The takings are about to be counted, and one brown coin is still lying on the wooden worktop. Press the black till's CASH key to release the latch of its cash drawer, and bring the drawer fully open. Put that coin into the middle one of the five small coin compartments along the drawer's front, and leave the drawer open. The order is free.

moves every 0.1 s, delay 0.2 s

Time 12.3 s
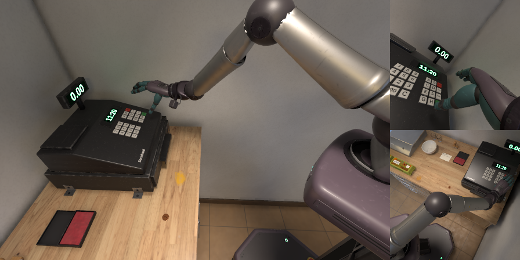C542 R445607420438576520428435524088t553513623i522616620m504617624r487612620l471605602e540522363

Ri501505495l495508492
Rt490509495i499500500m501500500r499502498l498502497
Rt496494505i493477517m500474518r500489509l499499501
Rt492479512i490443526m500427519r502449521l502477513
Rt483465511i494422518m501401483r506410498l510438506
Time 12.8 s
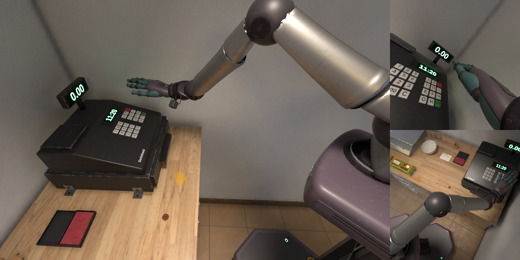C542 R445607420438576520428435524027t560601576i525637605m504650605r483642601l462618591e540522363

Rt471457501i498439505m502425453r506416458l515425477
Rt473465494i500469498m502468455r504453450l511450456
hold
Rt492491496i500496499m500499494l503499485
Rt496497497i501496499r500500495l501500496
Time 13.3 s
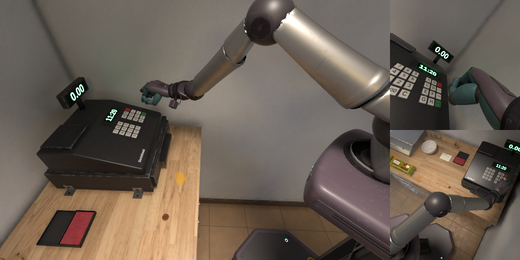C542 R445607420438576520428435524000t531555585i516555626m506545580r489541577l475539575e540522363

R500505499t497498499i501496499m500500499
R498515499501499500500t498498499
R495525499t499499499i500498499
R493530500
R493529500
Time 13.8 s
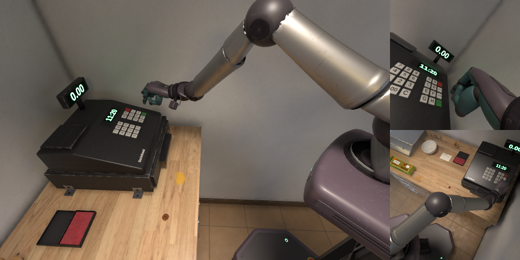C542 R444609419438576520428435524000t521544581i517549625m506544574r490540566l478539560e539523363

R494525500i500499500
R495520500i500498500
R496516500i500499500
R498511500i500501500
R500507500
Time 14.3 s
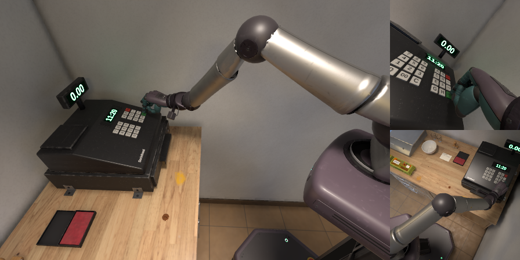C542 R441621420438576520428435523000t521544580i517547624m506544574r490540566l478539560e536534365

R502500500
R505488500i500501501
R514479495500498500500
R525472489500496501500i499503501
R536479480500492502500i499502501
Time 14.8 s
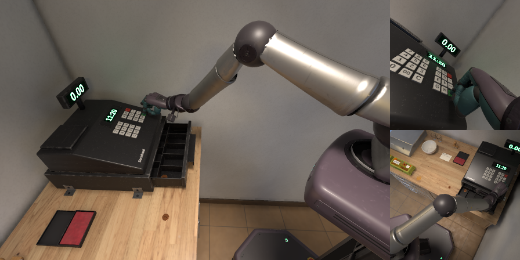C542 R441621420438576520428434523000t521544580i518546624m506544574r490540566l478539560e536534365

R543494472500488503500i500501500
R547508466500485504500i500499500
R548515464500484504500
R543516467500485504500i500499500e505504509
R536514473500488503500
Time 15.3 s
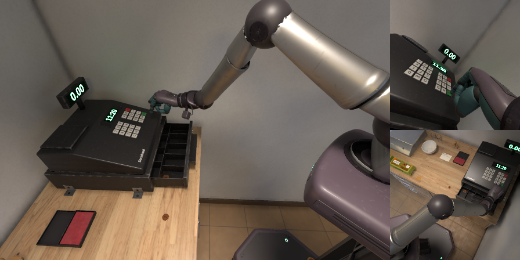C542 R454616412434574514428432514000t521544580i517548625m506544574r490540566l478539560e541524366

R525510481500491503500
hold
hold
hold
hold
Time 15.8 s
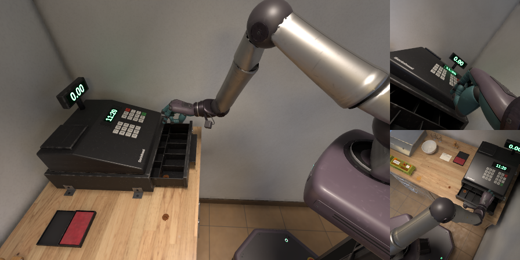C542 R466621401429571503429429503000t521544580i517548624m506544574r490540566l478539560e542525369

hold
Rt502503502i499507502m500500501
Rt515515507i498535504m499501517r500499508l500500501
Rt527529508i500567494m498533547r498511536l499500516
Rt530540501i508580475m498587540r495555552l491526541
Rt521542489i511562468m499604506r493598525l483569534
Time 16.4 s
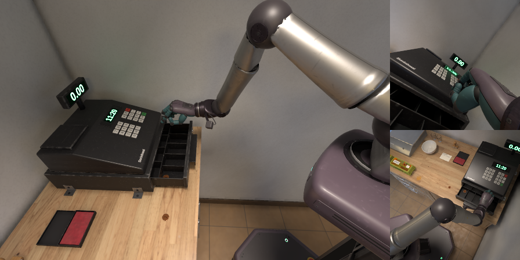C542 R467621401429570503430429503000t530553586i515568629m505543586r490539572l478538561e542525369

Rt506533483i509531478m500574479r495587496l483582504
Rt500518486m501522487r498547480l491552487
Rt500507492i501501498m501502498r499516487
Rt502501498i499485507m500487509r500502498l500503496
Rt504496503i498461509m500466512r502480511l501493504
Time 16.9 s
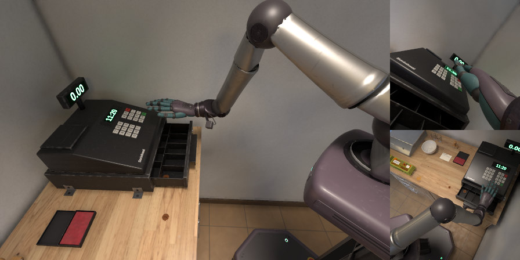C542 R467621401429570503430429503024t558603573i526637604m504647608r483641601l461618590e542525369

Rt502495506i498450500m500448506r503453513l505473509
Rt504495505i499463492m500455497r503451504l506461504
Rt504496502m500472491r502463495l505464495
Rt503497501i499494497l503478493
Rt502498501r501492496
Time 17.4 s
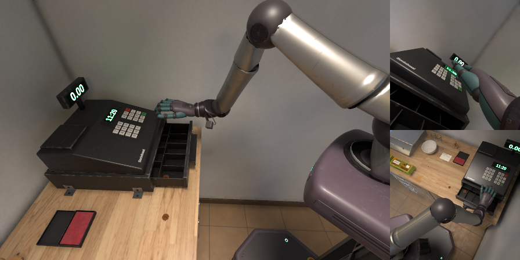C542 R467621401429570503430429503000t562598578i524584607m504591615r486591612l466584597e542525369

Rr500496497
R505503496
R511510490
R520520481
R527529473
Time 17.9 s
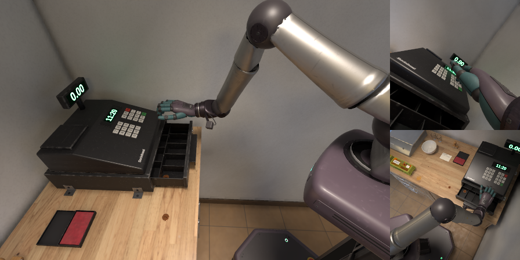C542 R468622400429570503430429502000t565596580i523580605m505584611r487578606l468569591e542526369

R531535469500501499500
R532538467
R529539471
R523539478
R517538487
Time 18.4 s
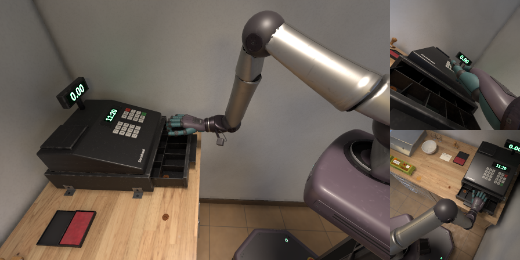C542 R478634390430571503429430503000t565596580i523580605m505584611r487578606l468569591e541531370

R511537493
R510532497
R512526498
R520517498e499518503
R530509498500500499500e501509503
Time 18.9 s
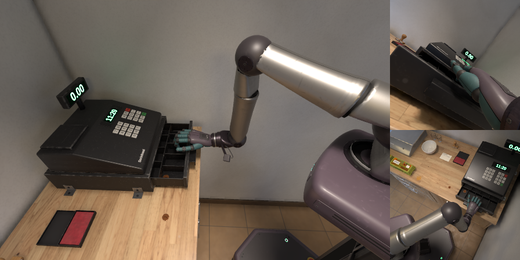C542 R483649385430571503429430503000t565596580i523580605m505584611r487578606l468569591e539544373

R540503498500500497500e505501506
R548500497500500496500e508496509
R553499497499500495500l500498499e510494511
R555498497499500495500l500497499e510497510
R555498497499500495500
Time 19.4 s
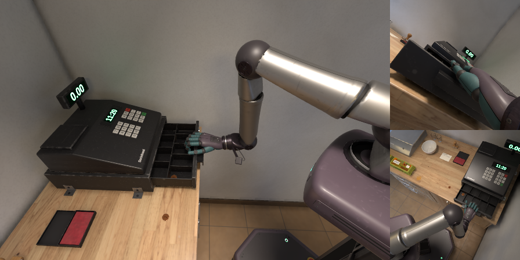C542 R499652384433574503426432503000t565596579i523580605m505584611r487578606l468570591e540547376

R555498497499500495500
R554498497499500495500l500498500
R552498498500500495500
R545498498500500496500
R537499498
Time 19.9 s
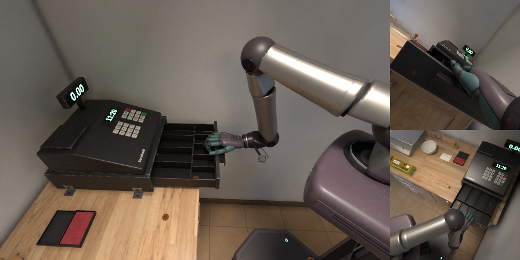C542 R519652383438578503422438503000t565596579i523580605m505584611r487578606l468568591e544547380

R529499498
R524500498e511506511
R513498499e514497512
R499495500e510490507
R489486501l500499499e505479500
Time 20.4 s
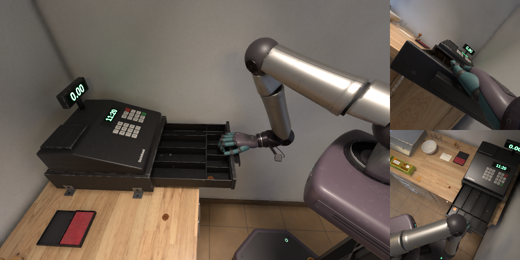C542 R532652383440580503420440503000t565596579i523580605m505584611r487578606l468568591e548549384

R486475500e499469492
R485464498l500501500
R485457496500500501500
R482454493
R479454489500500502500
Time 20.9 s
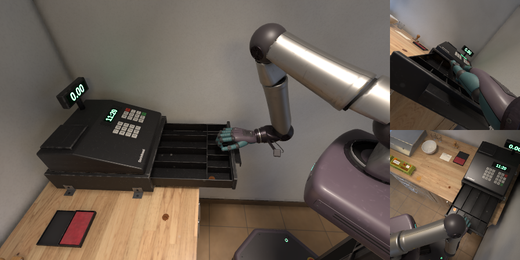C542 R527642383440580503420440503000t565596579i523580605m505584611r487578606l468568591e550536382

R479459488500500503500
R483468490
R489478493
hold
R498495498500500501500
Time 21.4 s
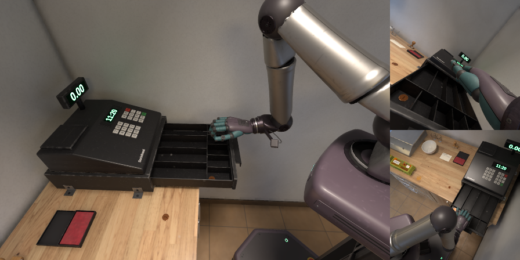C542 R520627379438578503422438503000t565596579i523580605m505584611r487578606l468568591e550522375

hold
hold
hold
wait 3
R501500499
hold
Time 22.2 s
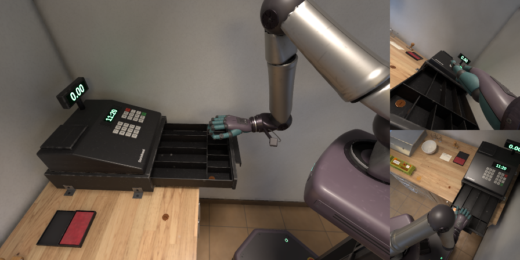C542 R519626378437578503422437503000t565596579i523580605m505584611r487578606l468568591e550519373

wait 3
Rt508489507i499503507m500495499r500499500
Rt511461525i497512516m500481495r500491497l501495499
Rt493431540i494520517m501467478r502471482l503485494
Rt455413536i494517510m501469471r503466470l508474481
Rt447432520i496508503m502482476r504476467l508477474
Rt457460503i498504500r502490479l508487477
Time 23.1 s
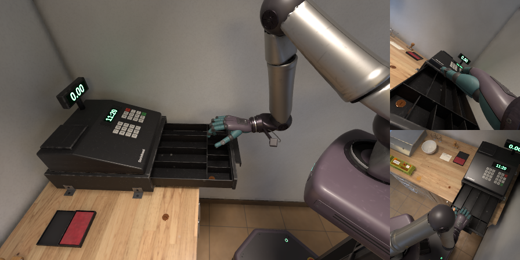C542 R519626378437578503422437503004t574559604i519594622m504563603r486565600l470562589e550519373

Rt480482497m500498493l505497488
Rt491492497m500498495r500499497l502500495
Rt496497499m500498496l501500498
R500499498t498508501i500494501
R493500490500500498500t499515502i500489502
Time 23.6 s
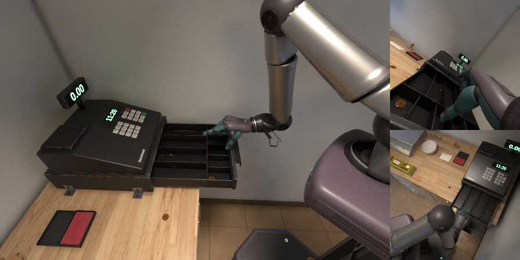C542 R519626378437578503422437503072t517488623i515605624m506545576r490540567l479539561e550519373

R485500480499501495500t500512501i500485499
R473500468499501492500t500509497i500487493
R464501458499502490500t500509491i500488486e483477456
R458501451499502488500t501512483i501489485e483475448
R456501447499502487500t500510485i501490490e486474445
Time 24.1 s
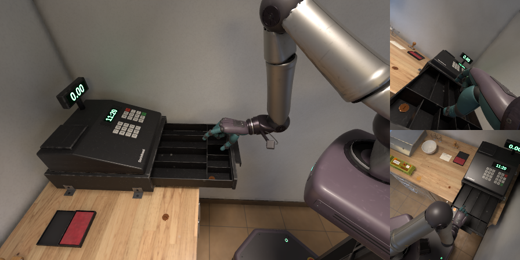C542 R514626373441581503420441504047t515503624i515588623m506543574r490540566l479539560e548516369

R456501446498502487500t501511490i501491495e490474445
R456501447498502487500t500504497i500498499
R455501447498502487500t500504499i500497500
R455501447499502487500t500501500i500499500
R455502447499502487500t500504499i501494498m500500499r500500498l500500499
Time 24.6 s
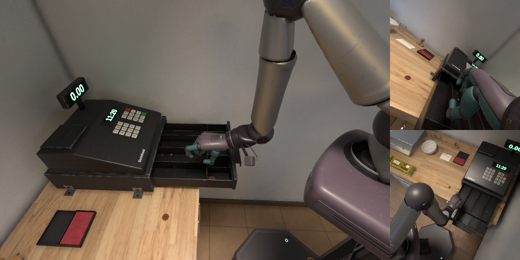C542 R495628351458591503410458508024t516519607i516573608m506543574r490540566l479539560e542505343

R457506448498502486500t501502500i500499500m500501500r500500499l501500500
R461516452498502484500t501505499i501494499m500500499r500500499l500500499
R466527459498503483500t501500500i500502501m500500501r500500501l500500501
R474539468498503482500t500499500
R480546477498503483500
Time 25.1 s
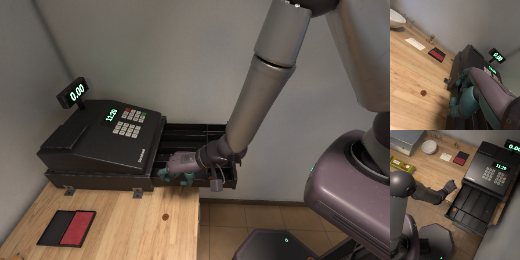C542 R479631332474597502404474511018t517523606i517569607m506544574r490540565l479539559e540503329

R487548484498502485500
R491546490499502489500
R496539494499501493500
R499531497
R501519499500500499500
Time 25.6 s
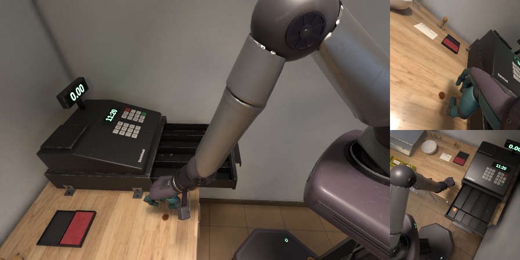C542 R471648322497600500401497515019t517522606i517571608m506544575r490540566l479539560e531515319

hold
hold
hold
hold
R501505500
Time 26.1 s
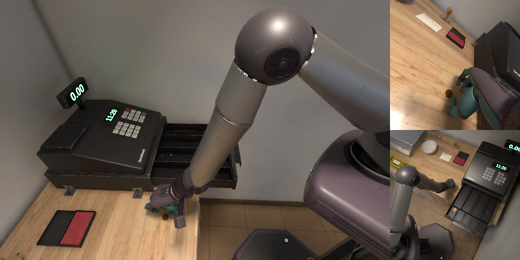C542 R471657322500600500401500515019t517522606i517571608m506544575r490540566l479539560e527522318

R501511499
R502515499
R502514499
R502513500
R501511500
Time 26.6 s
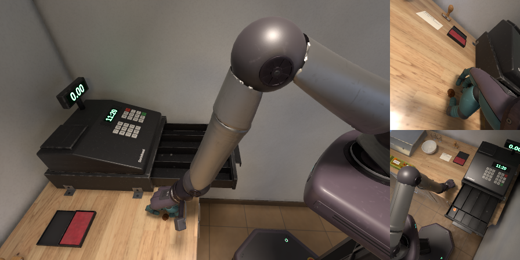C542 R471660321500600500401500515019t517522606i517571608m506544575r490540566l479539560e526524318

R501508500
hold
hold
Ri499501501
hold
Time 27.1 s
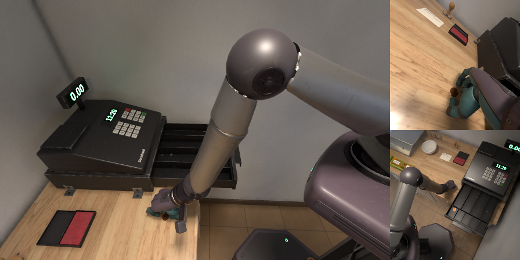C542 R471663321500600500401500515019t517522606i517570607m506544575r490540566l479539560e524528318

hold
Rt500505500i500496501
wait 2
Ri501496501
Rt501502501
Rt500497501i500496501
Ri500496501
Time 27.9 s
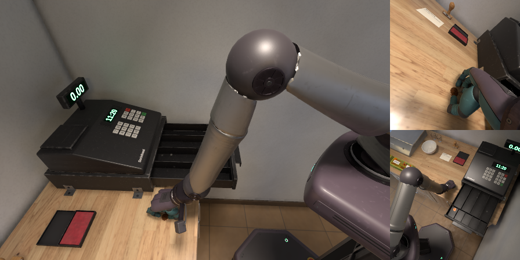C542 R470663321499600500401500515012t517527606i518566607m506544575r490540566l479539560e524528318

Ri500496501
Ri500496501
Ri500496501
Ri500496500
Ri500496500
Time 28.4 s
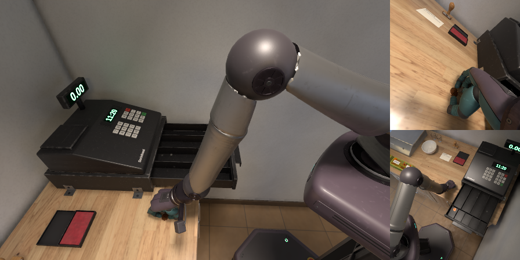C542 R470663321499600500401499515012t517525606i518561607m506543575r490540566l479539560e524528318

Rt501500500i500500501
Rt500503499i500498499m500500498r500500499l500500499
Rt501505499i501497499m500500497r500500497l501500497
Rm500500497
R503500500i501495499m500500497r500500497l501501497
